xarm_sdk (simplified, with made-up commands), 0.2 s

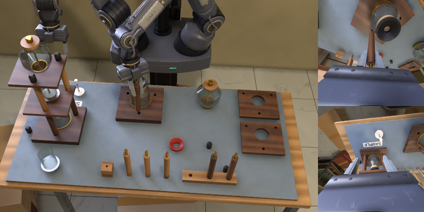R 315 -400 238, 26 0 -96, 0 100 0, 72. L 433 -67 182, 30 17 -94, -50 87 -1, 21. Base. Camera 1317 86 1280, -60 -5 -80, -7 100 0
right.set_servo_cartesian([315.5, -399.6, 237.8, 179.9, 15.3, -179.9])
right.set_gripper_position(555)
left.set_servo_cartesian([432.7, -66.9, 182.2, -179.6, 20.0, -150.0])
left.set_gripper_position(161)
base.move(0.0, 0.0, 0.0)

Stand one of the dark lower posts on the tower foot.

right.set_servo_cartesian([315.6, -399.6, 237.8, 179.9, 15.3, -179.9])
left.set_servo_cartesian([433.3, -64.8, 176.5, -179.6, 20.0, -150.0])
left.set_gripper_position(1)
base.move(-0.1, -0.1, 0.0)
